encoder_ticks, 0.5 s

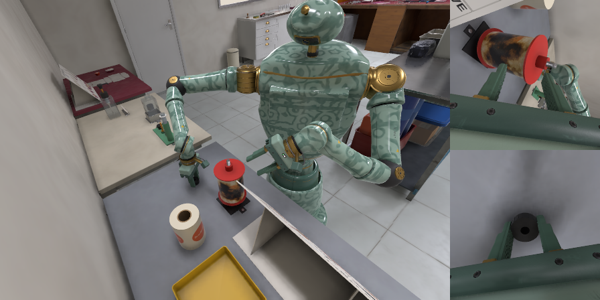R joints 107 79 -123 112 -121 75 -79, 403 -416 777, 0 0 -100, 100 6 0, 36. L joints 57 11 -55 118 71 -82 -70, 433 -130 963, 23 -81 -54, -2 -56 83, 56. Torso joints 248. Base. Camera 938 -3 1457, -71 -32 -63, -34 94 -10
3266,2945,644,3328,668,2899,1154,36,2698,2168,1420,3392,2861,1117,1248,56,248,0,0,2048

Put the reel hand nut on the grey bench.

3267,2946,644,3328,668,2899,1153,27,2884,2079,1357,3250,2955,1110,750,56,248,0,0,2048
